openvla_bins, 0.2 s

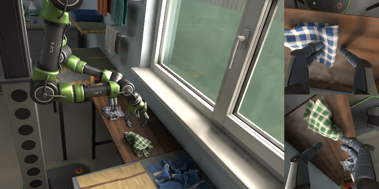R -34 157 1167, -11 82 56, -99 -5 -12, 47, tips 0 -33 145, 12 32 146, -12 31 147. L -202 85 1474, -7 90 43, -42 -41 81, 42, tips 0 30 146, 12 -29 147, -12 -29 147. Base. Camera 822, 10 -87 -48

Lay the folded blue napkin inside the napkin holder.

128 128 128 128 128 128 95 128 128 128 128 128 128 128 128 128 128 129 129 128 128 128 85 128 128 128 128 128 128 128 128 128 128 128 128
